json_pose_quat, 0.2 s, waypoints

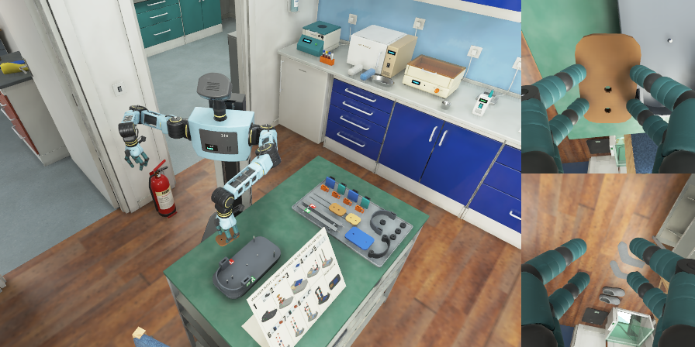R 252 -401 174, 0 0 -100, 26 97 0, 37, tips 19 -26 131, 19 27 131, -19 27 131, -19 -27 131. L 605 151 160, 0 1 -100, 68 73 0, 38, tips 19 27 131, 19 -27 131, -19 -27 131, -19 27 131. Base. Camera 1465 440 1314, -73 -12 -67, -16 99 -1
{"right": {"position": [0.252, -0.401, 0.174], "rotation": [0.001, -0.131, -0.991, -0.001], "gripper": 0.037, "thumb": [0.019, -0.026, 0.131], "index": [0.019, 0.027, 0.131], "middle": [-0.019, 0.027, 0.131], "ring": [-0.019, -0.027, 0.131]}, "left": {"position": [0.605, 0.151, 0.160], "rotation": [0.003, -0.368, -0.930, -0.002], "gripper": 0.038, "thumb": [0.019, 0.027, 0.131], "index": [0.019, -0.027, 0.131], "middle": [-0.019, -0.027, 0.131], "ring": [-0.019, 0.027, 0.131]}, "base": [0.000, 0.000, 0.000]}

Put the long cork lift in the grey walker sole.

{"right": {"rotation": [0.001, -0.131, -0.991, 0.000], "thumb": [0.019, -0.027, 0.131]}, "left": {"gripper": 0.022, "thumb": [0.019, 0.013, 0.127], "index": [0.019, -0.006, 0.124], "middle": [-0.019, -0.007, 0.124], "ring": [-0.019, 0.007, 0.124]}, "base": [0.044, -0.018, 0.044]}
